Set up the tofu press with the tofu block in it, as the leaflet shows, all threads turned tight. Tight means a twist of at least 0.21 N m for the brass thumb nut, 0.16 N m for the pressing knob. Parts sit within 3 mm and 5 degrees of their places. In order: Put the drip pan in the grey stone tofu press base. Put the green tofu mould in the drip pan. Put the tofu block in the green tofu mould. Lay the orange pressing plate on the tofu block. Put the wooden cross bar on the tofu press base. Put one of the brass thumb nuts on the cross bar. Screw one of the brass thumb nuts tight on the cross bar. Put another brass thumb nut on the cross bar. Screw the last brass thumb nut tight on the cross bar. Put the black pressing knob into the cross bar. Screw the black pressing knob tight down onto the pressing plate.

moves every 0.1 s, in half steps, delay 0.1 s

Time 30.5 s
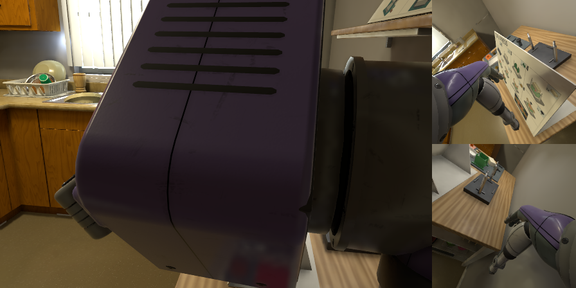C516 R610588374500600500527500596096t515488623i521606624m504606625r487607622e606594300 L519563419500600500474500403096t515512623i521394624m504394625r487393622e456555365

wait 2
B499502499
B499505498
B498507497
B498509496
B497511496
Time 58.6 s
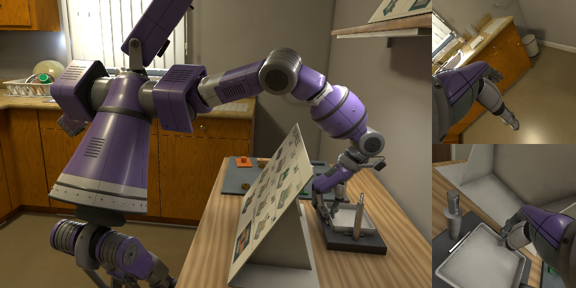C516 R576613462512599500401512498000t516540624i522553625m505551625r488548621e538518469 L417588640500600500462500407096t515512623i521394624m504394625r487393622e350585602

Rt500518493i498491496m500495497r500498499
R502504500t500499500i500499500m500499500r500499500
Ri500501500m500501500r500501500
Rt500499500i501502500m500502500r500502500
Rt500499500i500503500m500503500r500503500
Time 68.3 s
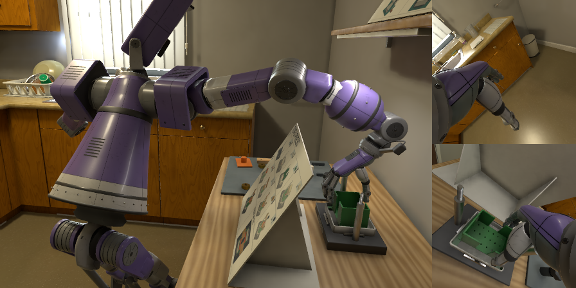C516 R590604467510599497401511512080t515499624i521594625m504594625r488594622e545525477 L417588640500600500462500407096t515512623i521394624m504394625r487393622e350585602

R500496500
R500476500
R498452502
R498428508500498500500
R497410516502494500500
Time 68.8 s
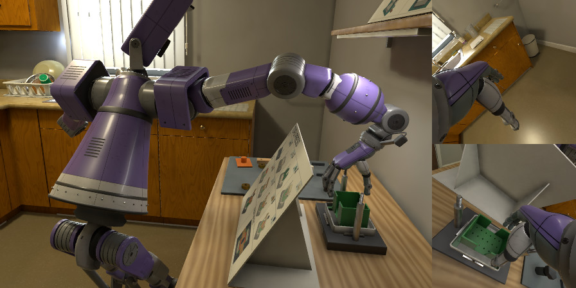C516 R590594468511599497401511512080t515499624i521594625m504594625r488595622e543519477 L417588640500600500462500407096t515512623i521394624m504394625r487393622e350585602

R493416540502492500500
R490434565502492502500
R487462587502492502500
R489486600502492500500
R488502602502490500500
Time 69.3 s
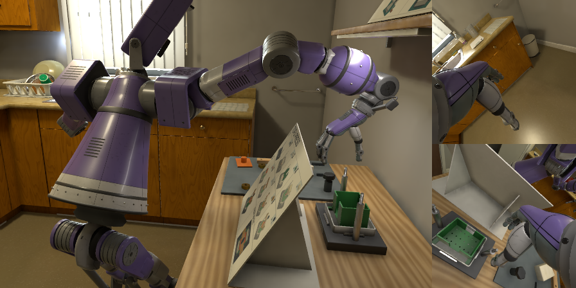C516 R587579487510599499401510504080t515499624i521594625m504594625r488595622e539507481 L417588640500600500462500407096t515512623i521394624m504394625r487393622e350585602

R490512602502486502500
R491518600501482504500
R493524601502476502500
R494526601502474502500
R493528601500474502500
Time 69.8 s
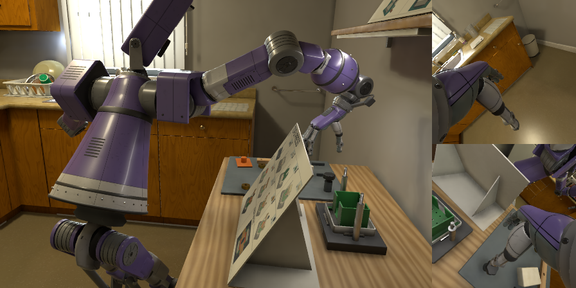C516 R584584515508600501401508485080t515499624i521594625m504594625r488595622e544510493 L417588640500600500462500407096t515512623i521394624m504394625r487393622e350585602

R493528601500474502500
R494526601502474502500
R494526603502476502500
R494526603502478502500
R494524603502484500500
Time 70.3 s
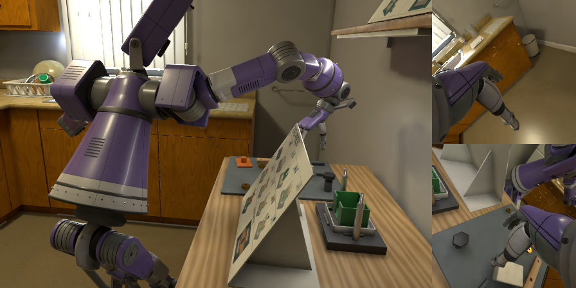C516 R582592546505600501408505461080t515499624i521594625m504594625r488595622e549516514 L417588640500600500462500407096t515512623i521394624m504394625r487393622e350585602

R494524603504488499500
R493526597504490499500
R494526587502490500500
R497516551
R500506518502498498500
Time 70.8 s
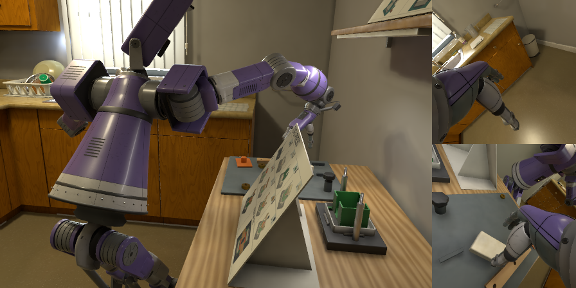C516 R581598566504600502411505454080t515499624i521594625m504594625r488595622e547525536 L417588640500600500462500407096t515512623i521394624m504394625r487393622e350585602

hold
hold
hold
hold
Rm500499500
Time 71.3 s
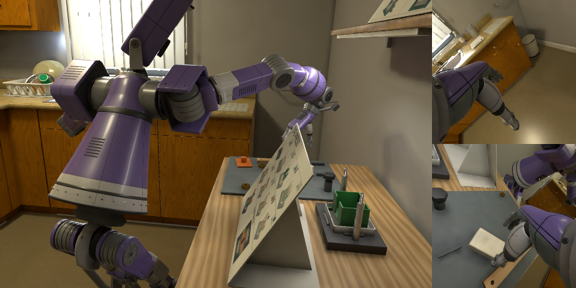C516 R581598566505600503411506454080t515499624i521594625m504594625r488595622e547525536 L417588640500600500462500407096t515512623i521394624m504394625r487393622e350585602

Rt500497500i498504500m500486497r500493499
Rt500493500i496508500m501461481r500473492
Rt500491499i495509499m502456463r502449467
Rt500492498i496506498m502471459r502457451
Rm501488474r502479458
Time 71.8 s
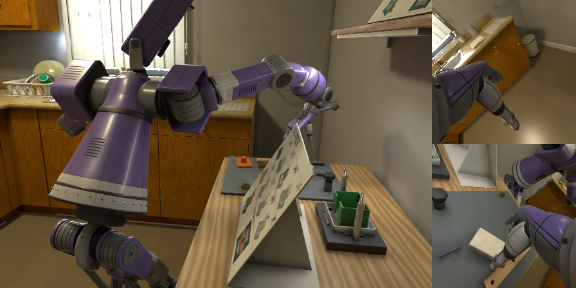C516 R581598566505600503411506454070t515489623i516603625m506546583r490541579e547525536 L417588640500600500462500407096t515512623i521394624m504394625r487393622e350585602

hold
Rm500499494r500500492
hold
hold
hold
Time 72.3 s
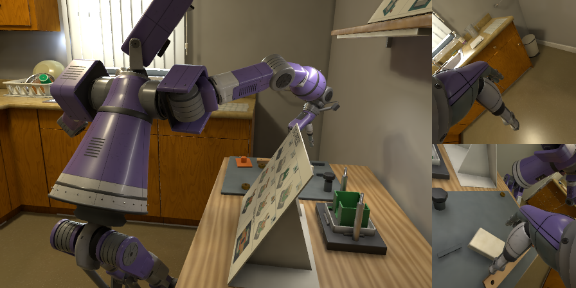C516 R581598566505600503411506454071t515487623i515602625m506544575r490540566e547525536 L417588640500600500462500407096t515512623i521394624m504394625r487393622e350585602

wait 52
R504522493t500508502i500498501
R505542487500502500500t500514502i500493501
R504552489t500516501i500489500
R504552493i500490499
R501548496t500504500i500496500m500500499
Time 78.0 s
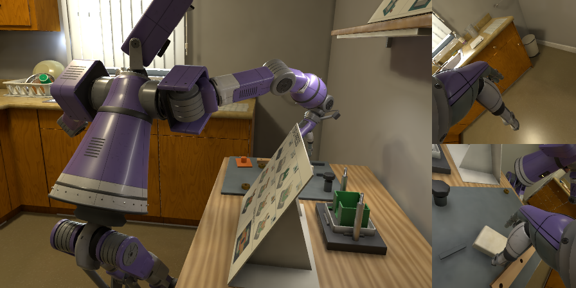C516 R582608564505600503411506455048t515504624i515590625m506544575r490540566e548530536 L417588640500600500462500407096t515512623i521394624m504394625r487393622e350585602

R500544498t500501500
R500524500i500499500
hold
hold
hold
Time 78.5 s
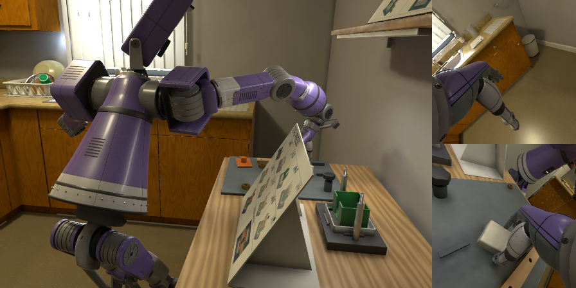C516 R582614563505600503411506455046t515505624i515588625m506544574r490540566e549533537 L417588640500600500462500407096t515512623i521394624m504394625r487393622e350585602

Rt500503500i500497500
Rt500505500i500495500
Ri500495500
Rt500504500i500495500
Rt500504500i500495500
Rt500504500i500495500
Rt499500500i500499500
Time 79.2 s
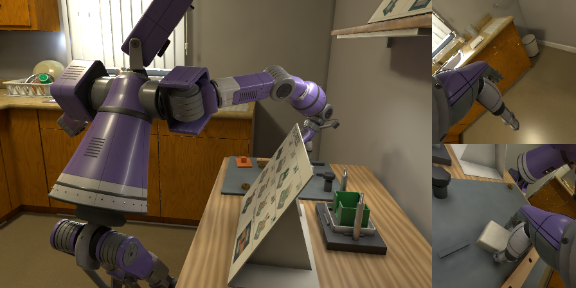C516 R582614563505600503411506455037t515511624i515581625m506544574r490540566e549533537 L417588640500600500462500407096t515512623i521394624m504394625r487393622e350585602

Rt500504500i500495500m500499499r500500499
R500496500t500507500i500493500m500500497r500500497
R500476500i501492499
R499452494t501508499m500500497r500500497
R499436469498502502500t501508499i501492499m500500497r500500497
R497430440497504503500i500493499m500500497
R495442419497506505500m500500497r500501497
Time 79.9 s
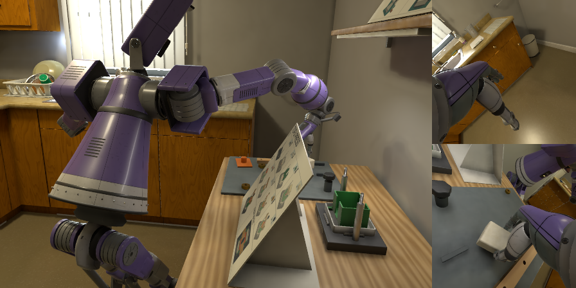C516 R582603559505600502411505456033t515513624i516578625m506544569r490540561e549523528 L417588640500600500462500407096t515512623i521394624m504394625r487393622e350585602

R495458409497506505500
R494468403497506505500m500500497r500501498
R495472399497506505500
R495476401497504505500t500507500i501492500r500501499
R493478400496504507500
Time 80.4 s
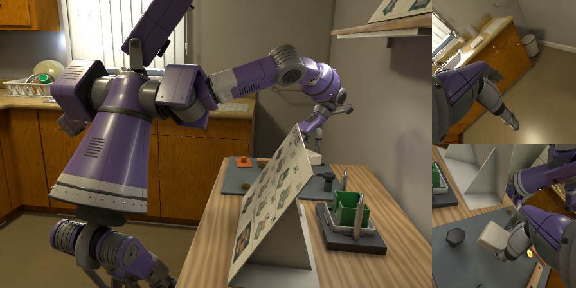C516 R580593533500600501408501460032t516514624i515577625m506544565r490541558e549516504 L417588640500600500462500407096t515512623i521394624m504394625r487393622e350585601

R491480398496506507500e483482435
R491480400497506505500
R491478398497508503500
R489478397496512501500
R489480399498516502500
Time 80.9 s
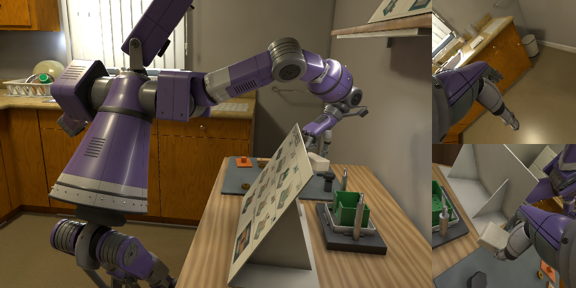C516 R577588506495600500406495466031t515514625i516576626m506544565r490542558e543510487 L417588640500600500462500407096t515512623i521394624m504394625r487393622e350585601

R489480399498518502500
R489480399498518500500
R491482400498518500500
R505490401498520500500
R522498409498520498500
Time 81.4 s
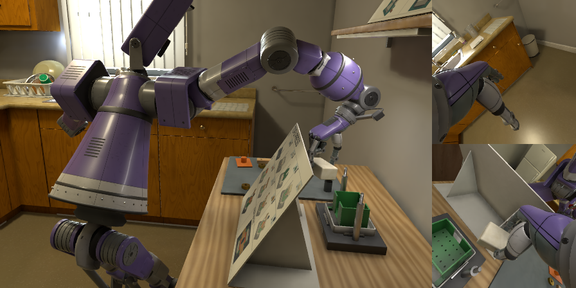C516 R575584479495600500402495483030t515515625i516576626m506544565r490542558e537506478 L417588640501600500462500407096t515512623i521394624m504394625r487393622e350585601

R537506424500524492500t500509499i500492499
R547514443499530487500
R552522460499532487500
R551528472499528487500
R532520484498518491500
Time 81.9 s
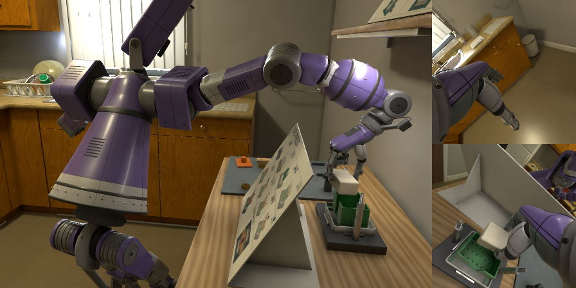C516 R586588462503600501400503509029t515516625i515575626m506544565r490542558e543521476 L417588640500600500462500407096t515512623i521394624m504394625r487393622e350585601

hold
hold
R500496500
R502498500
hold
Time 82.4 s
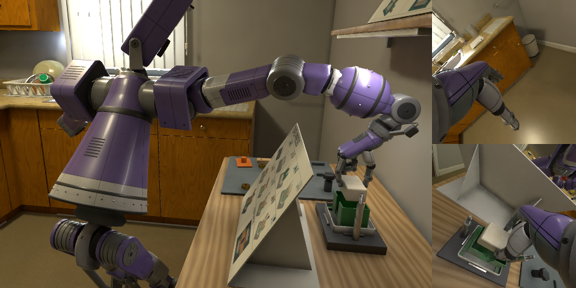C516 R589589461505600500401505514029t515516624i515575626m506544565r490542558e544522476 L417588640500600500462500407096t515512623i521394624m504394625r487393622e350585601

R500502500500500498500
R500514498
R502528498502500498500
R502538498
R502542500
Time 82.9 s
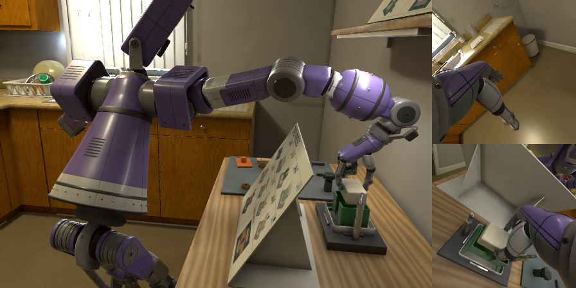C516 R589594460506600501401506514029t515516624i515575626m506544565r490542558e544525475 L417588640500600500462500407096t515512623i521394624m504394625r487393622e350585601

R500542500
R500542500
R500536500
R500528500
R500514500
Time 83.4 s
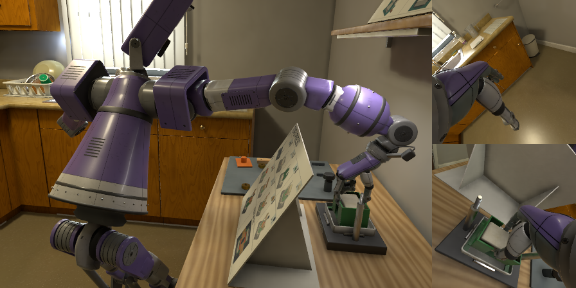C516 R589605460506600501401506514029t515516624i515575626m506544565r490542558e546531476 L417588640500600500462500407096t515512623i521394624m504394625r487393622e350585601

R500504500
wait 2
R500502500t500504500i501496500
Rt500501500i500500501
Rt500499500i500501500
R500500500t500498500i500502500
Rt500498500i500502499
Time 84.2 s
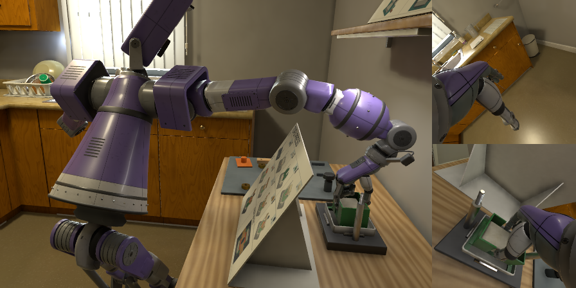C516 R589606460506600501401506514032t515514625i515577626m506544565r490542558e546532476 L417588640500600500462500407096t515512623i521394624m504394625r487393622e350585601

Rt500498500i500502500
Rt500492500i500509500m500500504r500499503
Rt500490500i500511500m500500506r500499505
Rt500493500m500500506r500499506
Rt500498500i500503500m500500505r500499505
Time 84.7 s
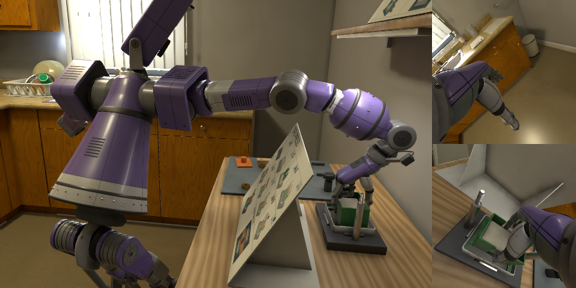C516 R589606460507600501401506514048t515504625i515589626m506544571r490541563e546532476 L417588640500600500462500407096t515512623i521394624m504394625r487393622e350585601

hold
Rm500500502
Rr500500501
hold
R500492500
R500476500
R498458500
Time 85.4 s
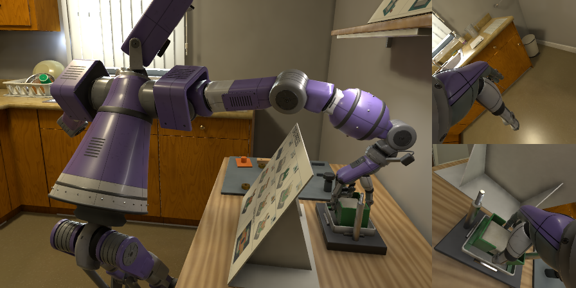C516 R590604460506600501401506514047t515504625i515589626m506544574r490540566e546530476 L417588640500600500462500407096t515512623i521394624m504394625r487393622e350585601

R498444500
R500442500
R500452500
R500468500
hold
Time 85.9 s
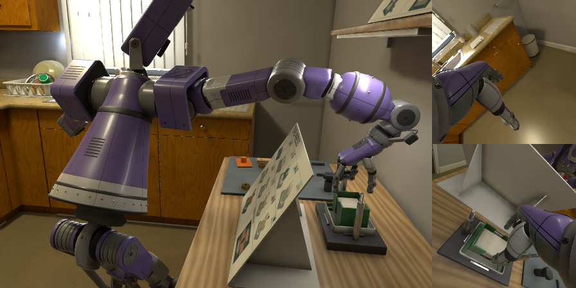C516 R589591460507600501401507514047t515504625i515589626m506544574r490540566e544523476 L417588640500600500462500407096t515512623i521394624m504394625r487393622e350585601

hold
hold
Ri500501500m500500501
Rt500496500i502505500m500501512
Rt500490500i505511500m499514535
Rt500486499i506513499m499537546
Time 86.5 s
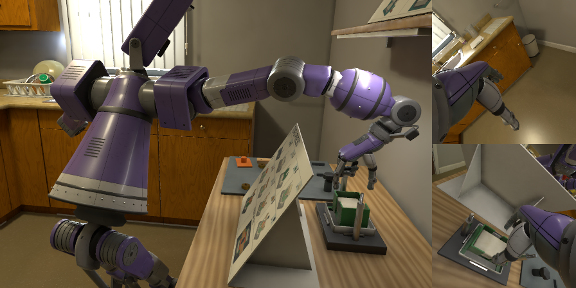C516 R589591460507600501401506514052t515502625i516593626m506543583r490540566e544523476 L417588640500600500462500407096t515512623i521394624m504394625r487393622e350585601

Rt500488498i506510498m501557535
Rm502545515
Ri502502499m501527501
hold
hold
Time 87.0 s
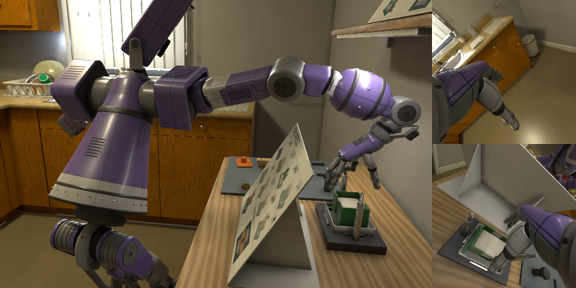C516 R589591460507600501401506514096t515488623i523603625m506604626r490540566e544523476 L417588640500600500462500407096t515512623i521394624m504394625r487393622e350585601

R496476520498504498500t500506501i501500500m500498500
R489454541499508496500t500512502i501495500m500492501
R479452567497512493500t500515501i500491499m500487500
R473462586497516493500t500512500i500494499m500488500
R471468598498518491500t500510500i500496498m500489500
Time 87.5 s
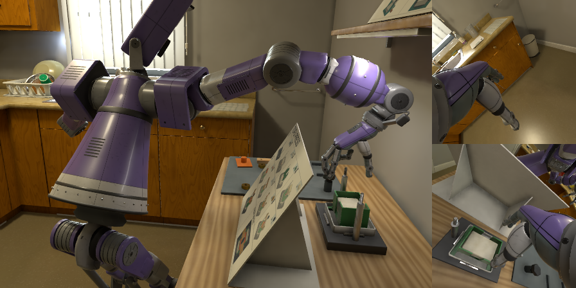C516 R586583471511599498403511521077t515502625i523592627m506596625r490540566e537508477 L417588640500600500462500407096t515512623i521394624m504394625r487393622e350585602

R470474602498518491500t500511500i500494499m500488500
R468484601498518491500t500513500i500489500m500488500
R468492600497518493500t500511500i500488500m500488500
R466500599500522498500t500509500i500488500m500488500
R464508599502526500500t500502500i500489500m500495500
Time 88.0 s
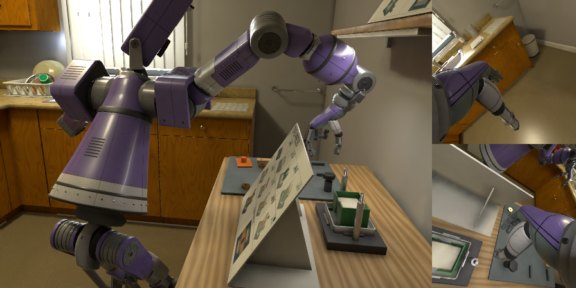C516 R578578499518598492409520537044t515519625i523579626m506577625r490540566e529494483 L417588640500600500462500407096t515512623i521394624m504394625r487393622e350585602

R465512597503528503500t500502500i500495500m500496500
R463516596503528503500i500499500e499494516
R461522596503530503500t500506499i500498500m500495499r500500498e504506501
R461524596505530503500t500501500i500498500m500499500r501500500e507506504
R459524594505530505500t500501500r500500501e511506506
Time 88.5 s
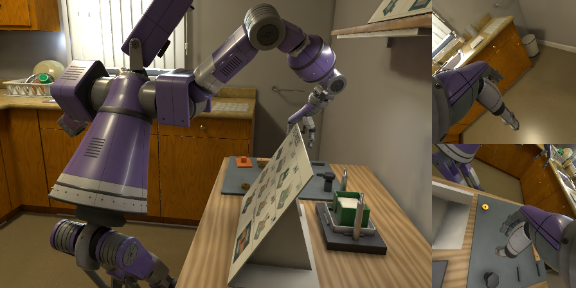C516 R567582525514598489422518560031t515524624i523571626m506569625r490540565e529492487 L417588640500600500462500407096t515512623i521394624m504394625r487393622e350585602

R457526593503530505500t500499500r500500501e514510509
R456524591503528503500
R454524590505528503500
R451524592507530504500
R452524588510532502500
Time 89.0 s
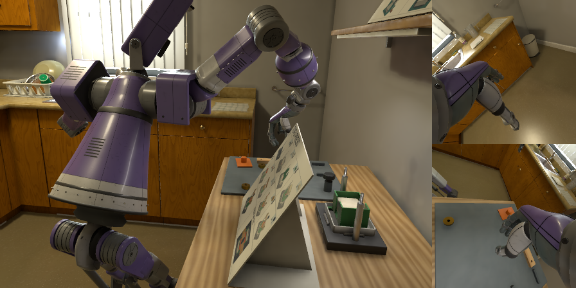C516 R554589550508599489441514579032t515523624i523570626m506570625r490540566e532492495 L417588640500600500462500407096t515512623i521394624m504394625r487393622e350585602

R451522586510534502500
R448522587509534504500
R446522589509532504500
R447524585512532503500
R450528581512532503500
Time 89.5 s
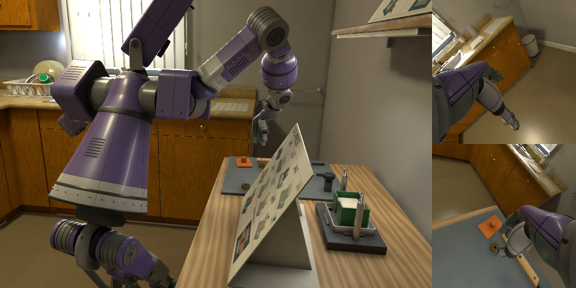C516 R539595575502600495467506594032t515523624i523570626m506570625r490540566e534492508 L417588640500600500462500407096t515512623i521394624m504394625r487393622e350585602

R456528570510530502500
R475518542506520501500
hold
hold
hold
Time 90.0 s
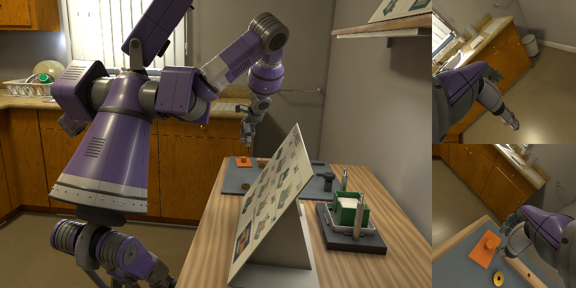C516 R531599586500600499485501599032t515523624i523570626m506570625r490540566e536495515 L417588640500600500462500407096t515512623i521394624m504394625r487393622e350585602

hold
hold
R502500502
hold
hold
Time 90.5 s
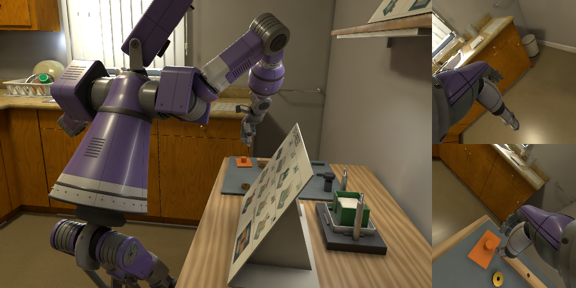C516 R531600587500600500485500599032t515523624i523570626m506570625r490540566e536495515 L417588640500600500462500407096t515512623i521394624m504394625r487393622e350585602

R496522501
R489544502
R491552502
R494550501
R496548499
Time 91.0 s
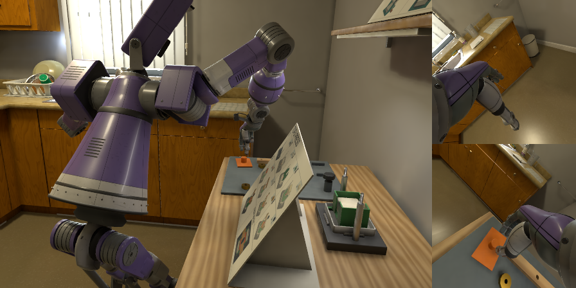C516 R530610587500600500485500599032t515523624i523570626m506570625r490540566e542504518 L417588640500600500462500407096t515512623i521394624m504394625r487393622e350585602

R500542500
R500524500
R500510498
hold
R500500500
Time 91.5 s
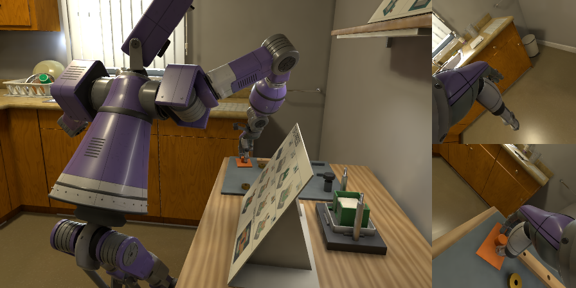C516 R530616587500600500485500599032t515523624i523570626m506570625r490540566e545510519 L417588640500600500462500407096t515512623i521394624m504394625r487393622e350585602

hold
hold
R498500500
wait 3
Rt500505500i500495500m500495500
hold
Ri500494500m500495500
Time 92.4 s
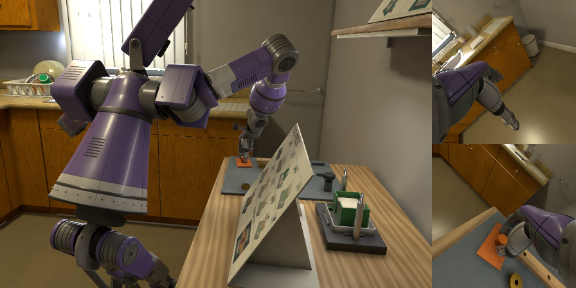C516 R529616587500600500485500599027t515526624i523568626m506568626r490540566e546510519 L417588640500600500462500407096t515512623i521394624m504394625r487393622e350585602

Rt500504500i500494500m500495500
Rt500504500i500494500m500495500
Rt500499500i500496500m500495500
Ri500499500m500494500
Ri500500499m500494500
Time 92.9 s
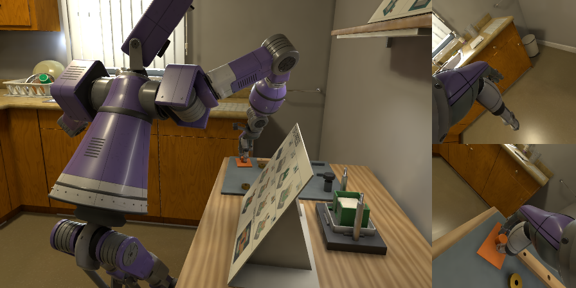C516 R529616587500600500485500599019t515527625i524562626m506559626r490540566e545510519 L417588640500600500462500407096t515512623i521394624m504394625r487393622e350585602

Rt500505499i500496499m500499499
Rt501512497i499493498m500498497r500500498
Rt501513497m500497497r500500497
Rt501513497i499493498m500495498r500500497
R500486498t501513497r500500497
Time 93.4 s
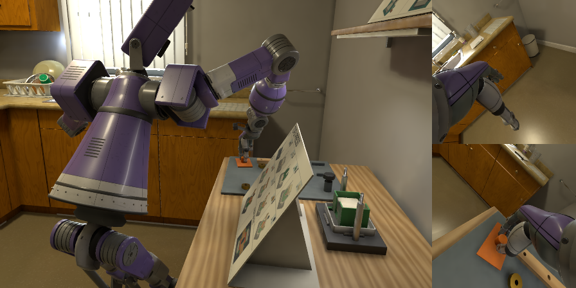C516 R529616587500600500485500599017t515528624i524560626m506559625r490540564e546510519 L417588640500600500462500407096t515512623i521394624m504394625r487393622e350585602

R505460495t501514497i499492498r500500497
R523446478502500500500r500500497
R549448453m499494497r500501497
R569458435502500500500t502515496i498491497m499493497r500501497
R577464429t503516495i497490496
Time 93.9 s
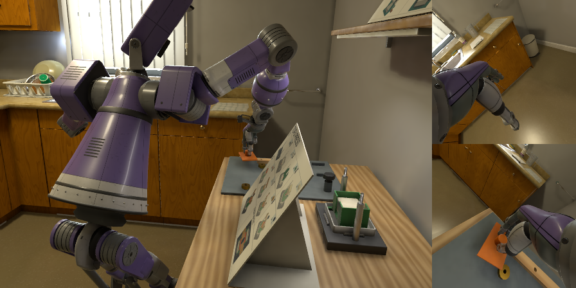C516 R537605580500600501484499599016t514529624i525560626m506558625r490541559e541501505 L417588640501600500462500407096t515512623i521394624m504394625r487393622e350585602

R577468429500500500500t503517495i497489496m500493497r500501498
R577470429500500500500e484496433
R575470426502500500500r500501499e483500437
R578470425r500501499e483500447
R576470422e483500457
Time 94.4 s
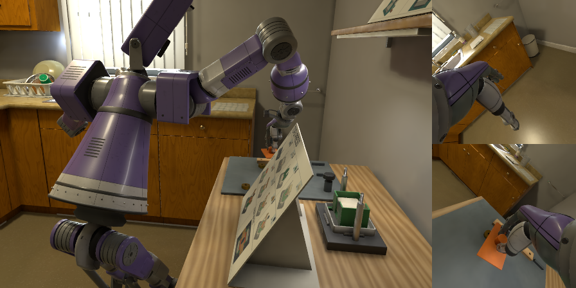C516 R557597560499600504484496599015t515529624i524560626m506558625r490542556e536500487 L417588640501600500462500407096t515512623i521394624m504394625r487393622e350585602

R570470421500500498500e483500464
R567466418e485500466
R563466415500500500500e488502471
R558468412500500500500
R552466411
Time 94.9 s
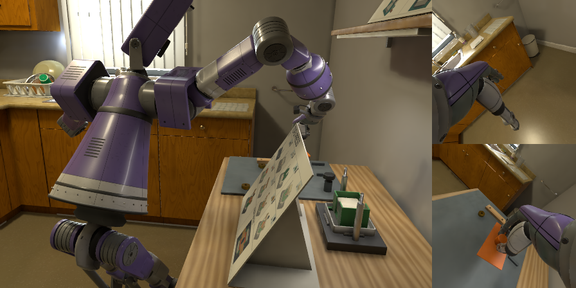C516 R576588538499600505484495599015t515529624i524560626m506558625r490543556e532501477 L417588640500600500462500407096t515512623i521394624m504394625r487393622e350585602

R544464409500502500500
R538462408
R533462403
R526466399500500500500
R520472398
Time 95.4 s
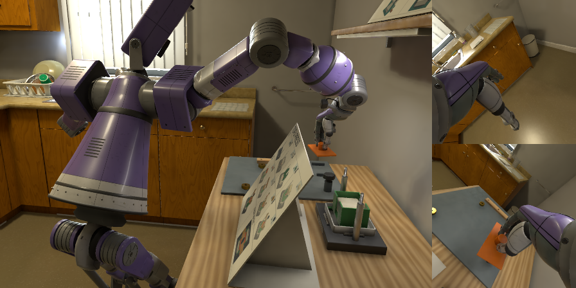C516 R587577509499600506485494599015t515529624i524560626m506558625r490543556e529502470 L417588640500600500462500407096t515512623i521394624m504394625r487393622e350585602

R517478395
R513486394498502500500m500494498
R508494395498506500500
R504500395496508499500
R500506394494510499500
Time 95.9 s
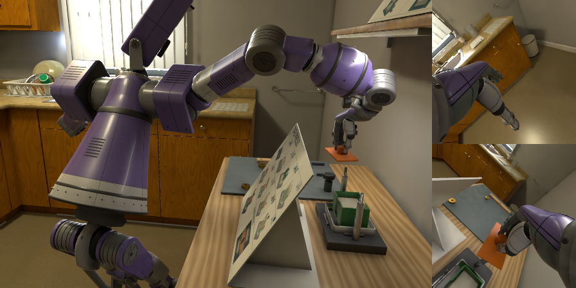C516 R590574483500600506488494599015t515529624i524560626m506558625r490543556e528508464 L417588640500600500462500407096t515512623i521394624m504394625r487393622e350585602

R497522401494510501500
R495542419496510501500
R497562448496512499500
R499580475494512499500
R499566494494508501500
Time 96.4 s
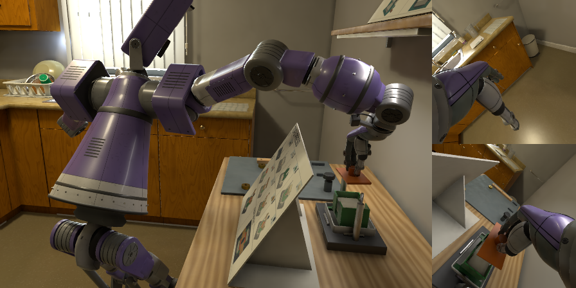C516 R590585462500600502499498600015t515529624i524560626m506558625r490543556e528516458 L417588640500600500462500407096t515512623i521394624m504394625r487393622e350585602

R500532500
hold
hold
hold
hold
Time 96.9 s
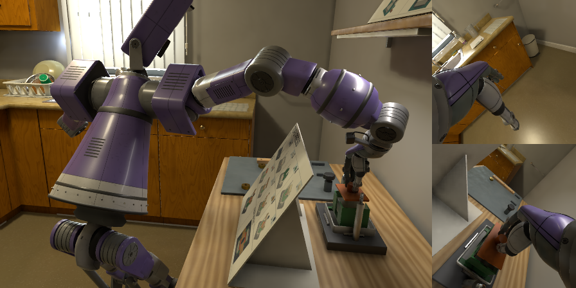C516 R590591461500600500501500600015t515529624i524560626m506558625r490543556e529517458 L417588640500600500462500407096t515512623i521394624m504394625r487393622e350585602

R502512498502506500500
R505524497502512502500
R505526497
R502522498
Ri498488496m500495498
hold
